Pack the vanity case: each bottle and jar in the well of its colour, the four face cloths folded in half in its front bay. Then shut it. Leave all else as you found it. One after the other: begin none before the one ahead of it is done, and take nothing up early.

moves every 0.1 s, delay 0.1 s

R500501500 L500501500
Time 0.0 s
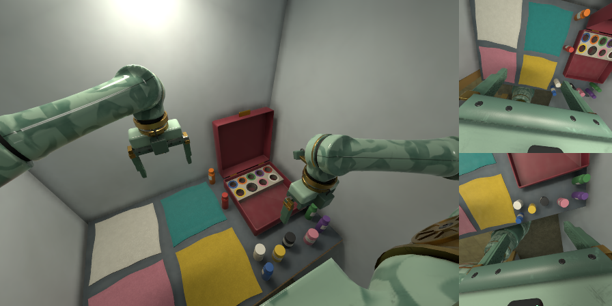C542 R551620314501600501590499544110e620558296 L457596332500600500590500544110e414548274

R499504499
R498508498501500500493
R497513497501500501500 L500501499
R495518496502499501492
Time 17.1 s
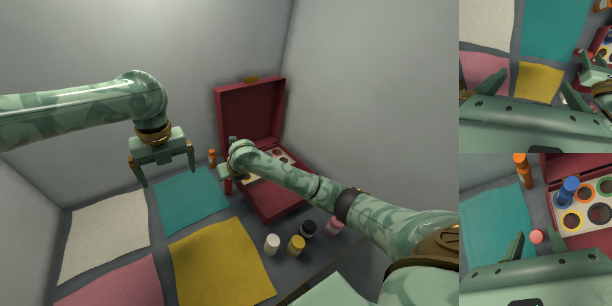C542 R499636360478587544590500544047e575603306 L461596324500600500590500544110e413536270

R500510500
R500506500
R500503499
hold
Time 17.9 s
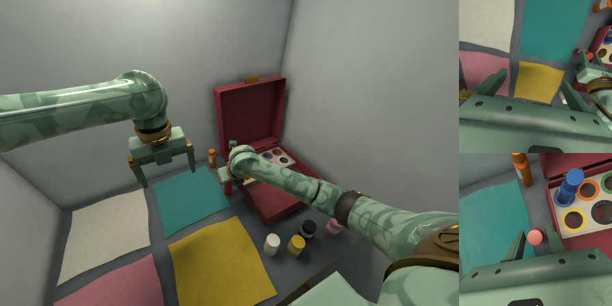C542 R499639360478587545590500544037e575604305 L461596324500600500590500544110e413536270

R500500500500500500495
hold
R500501499500500500495
hold
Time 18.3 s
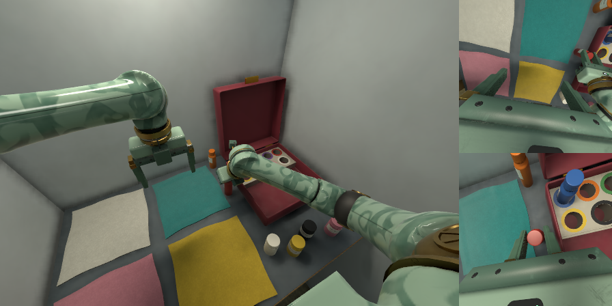C542 R499639360478587545590500544029e575604305 L461596324500600500590500544110e413536270

R500502499500500500495
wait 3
R500497500
R500491500
R501484500500500500495
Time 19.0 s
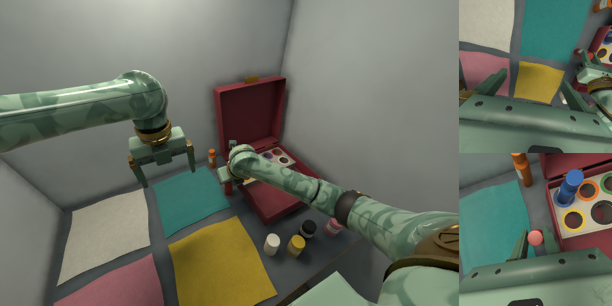C542 R499638360478587545590500544027e575603305 L461596323500600500590500544110e413536270

R501478500
R500474500
R500474500
R503474502
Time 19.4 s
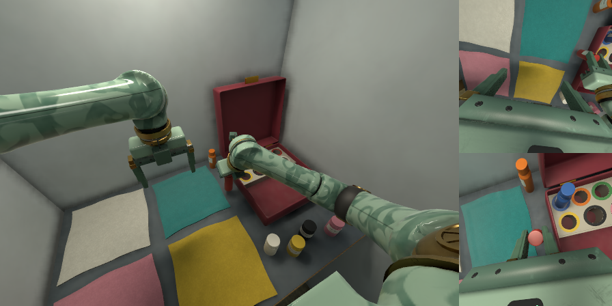C542 R499628360478587545590500544027e575600308 L461596324500600500590500544110e413536270

R507476505
R513482508500503500500
R520490512500507500500
R528496518500510500500
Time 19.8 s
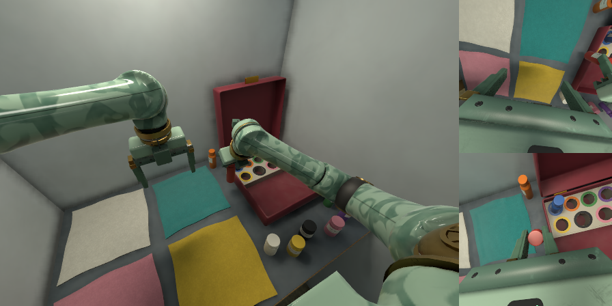C542 R503618363480587546591500541027e577596311 L461596324500600500590500544110e413536270

R534500522500511500500
R538502523500511500500
R539502524500511500500
R539501525500512500500
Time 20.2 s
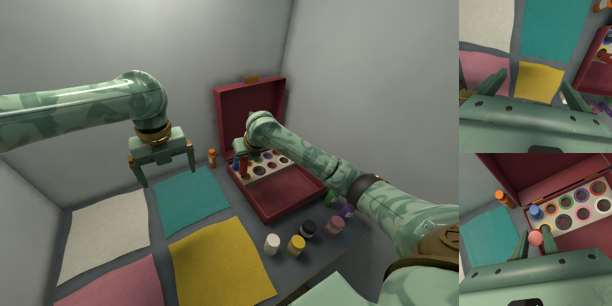C542 R518618372487587548597500526027e585593310 L461596323500600500590500544110e413536270

R538501525500513499500
R537502525500513499500
R534501525501512500500
R530501524501510500500
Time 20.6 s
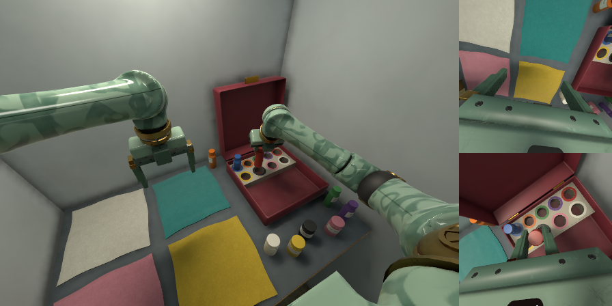C542 R534618384497587549600500507027e589590310 L461596323500600500590500544110e413536270

R526501524501507500500
R523502524500505500500
R522503525500505500500
R520502526501505500500
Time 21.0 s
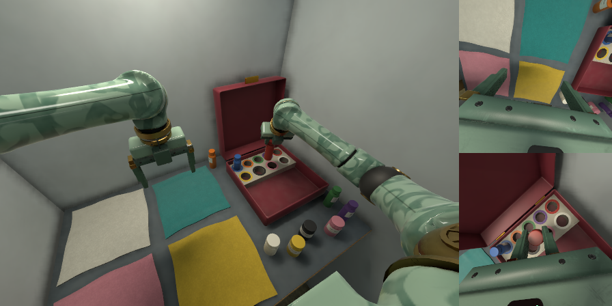C542 R546619395501587549600500496027e588588312 L461596324500600500590500544110e413536270

R519502527501505499500
R518502527501504499500
R516502526501504500500
R514503522501505500500
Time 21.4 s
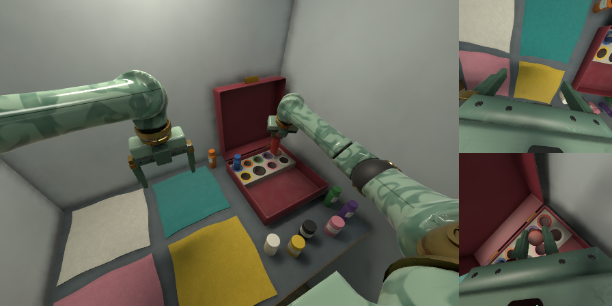C542 R554620406506587549599500489027e583585316 L461596323500600500590500544110e413536270

R511504517500504500500
R507507512500502500500
R504511508
R502512504
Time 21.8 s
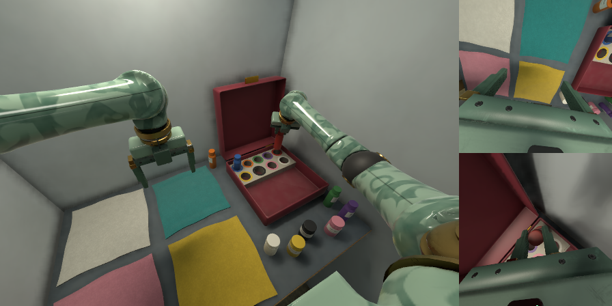C542 R559622413508587549599500484027e579584319 L461596323500600500590500544110e413536270

R500510501
R499507499
hold
hold
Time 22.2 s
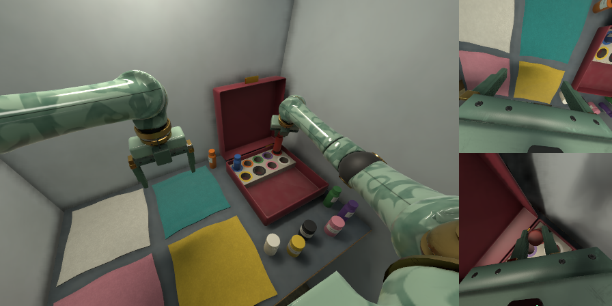C542 R559626414508587549599500484027e578584319 L461596323500600500590500544110e413536270

hold
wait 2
R501502499
R502504498
R502505498
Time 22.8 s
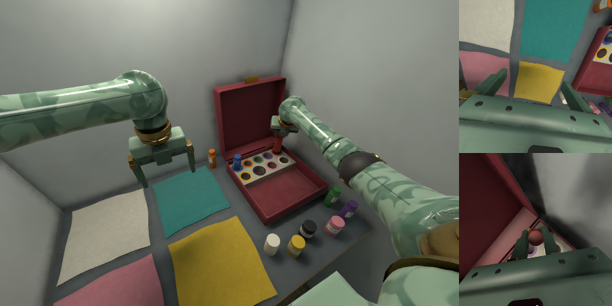C542 R559627414508587549599500485027e578585318 L461596323500600500590500544110e413536270

R501505499
R500506499
R500506499
R500505499
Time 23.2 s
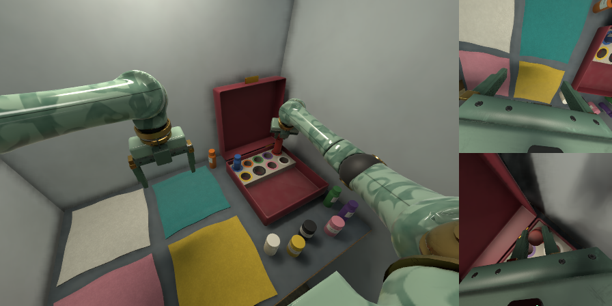C542 R559629414508587549599500485027e578585318 L461596323500600500590500544110e413536270

R500506499
R500508499
R500509500
R500510500
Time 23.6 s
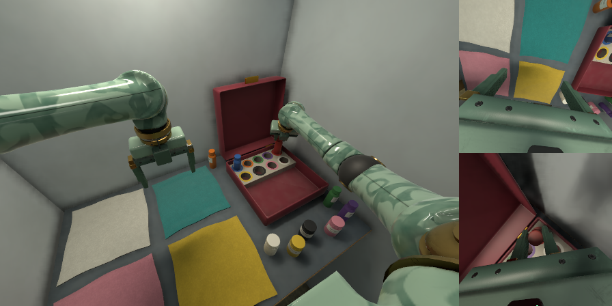C542 R559632414508587549599500484027e578586318 L461596323500600500590500544110e413536270

R500510499
R500510499
R501509500
R500505500
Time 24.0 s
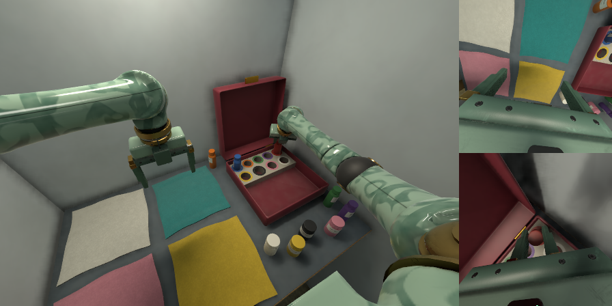C542 R560637414508587549599500484027e577587317 L461596323500600500590500544110e413536270

hold
hold
hold
R500501499500500500517
hold
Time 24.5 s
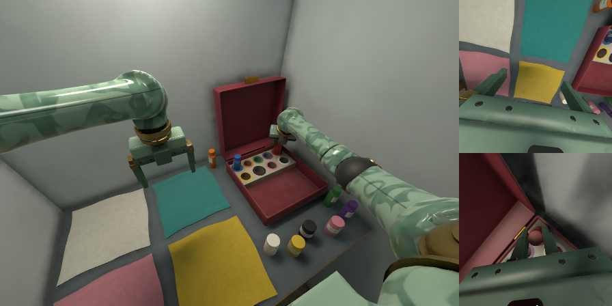C542 R559637414508587549599500485032e577587317 L461596324500600500590500544110e413536270

hold
hold
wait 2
R500498500 L500498499
R500491500e497494499 L500492499e502487498
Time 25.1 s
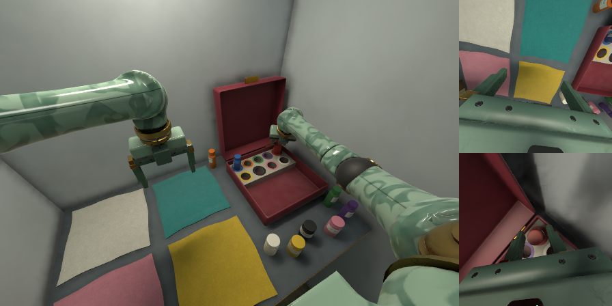C542 R559637413508587549599500485044e577587317 L461596323500600500590500544110e413536270

R501482500501500500500e494487497 L500484499e504477496
R501476499e492482497 L501477499e505472495
R500475499e492480497 L501475498e505473496
R500478500e492480498 L500477499e504475496
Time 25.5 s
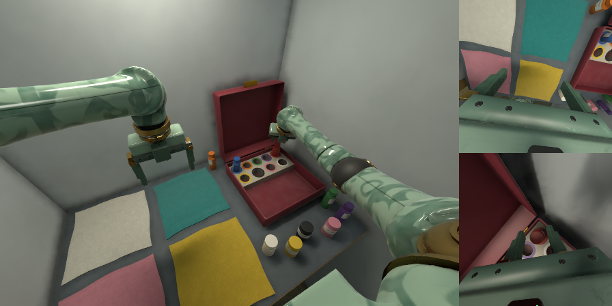C542 R559635416507586550599500485044e573587318 L460594325500600500590500544110e414532270

R500480500e492480498 L499480500e504478496
R500482499e492479498 L500482500e504479497
R500480499e492478498 L500480500e504478497
R500481500e491478499 L500482500e504479497
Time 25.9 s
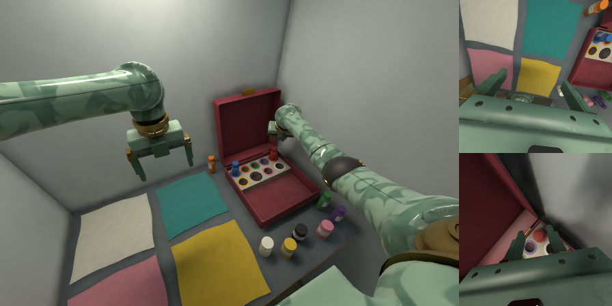C542 R558635418507587549599500485044e568587320 L459594328500600500590500544110e415532271

R500487500e490479499 L500488500e503484498
R500496500e492489499
Re496499500
hold
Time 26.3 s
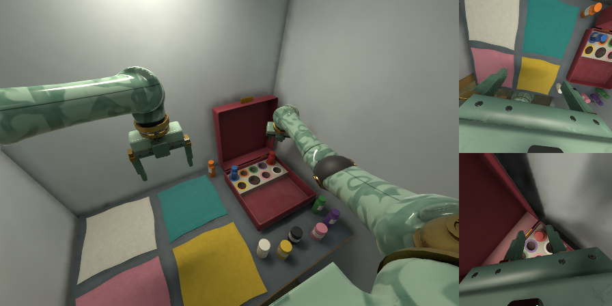C542 R557637419507587549599500485044e564589321 L458596329500600500590500544110e415535272

hold
hold
hold
hold
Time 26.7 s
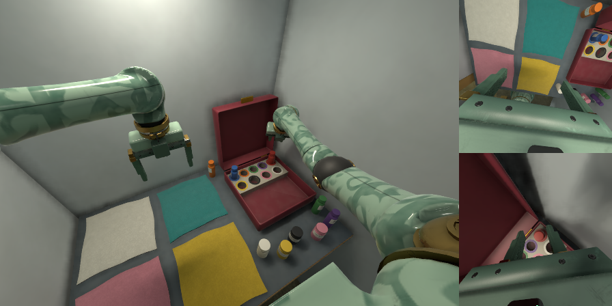C542 R557637419508587549599500485044e565589320 L458596329500600500590500544110e415534272

Re495502500
hold
hold
hold
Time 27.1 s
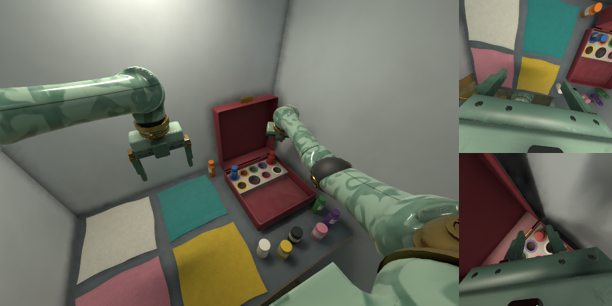C542 R557637419507587549599500485044e563590320 L458596329500600500590500544110e415534272

R502501496500501500500
R504502491500502500500
R507502485500503500500
R510503480500505500500
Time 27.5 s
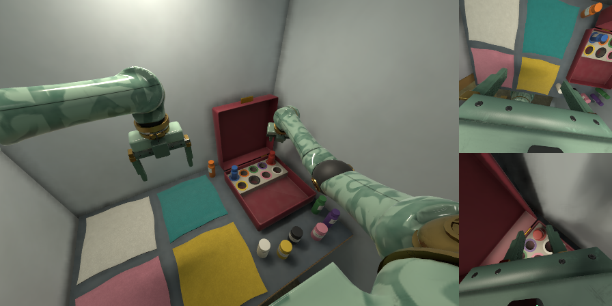C542 R558637417509587549598500483044e566594317 L458596329500600500590500544110e415534272

R513504474501506500500
R515505468501507500503
R518506463500508500500
R520506459500509500500
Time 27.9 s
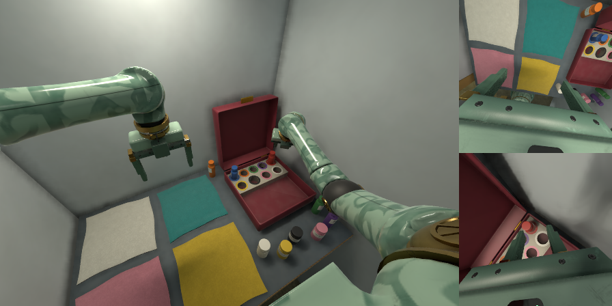C542 R564638405513586549596500474047e574604306 L458596329500600500590500544110e415534272

R521507457500509499500
R522507456500509499500
R522507455500510500500e516516464
R521507456500510500500
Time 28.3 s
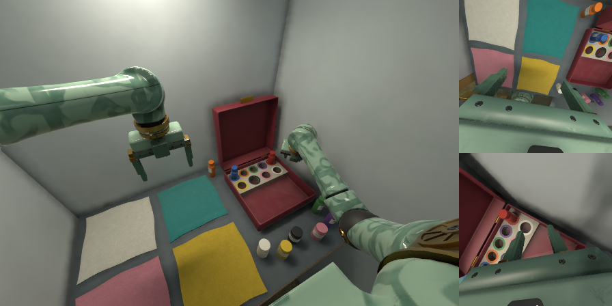C542 R573641386520585548592500461047e581613290 L458596329500600500590500544110e415534272

R520507459500509499500
R518506463500509499500
R516506469500510500500
R514506475500509500500
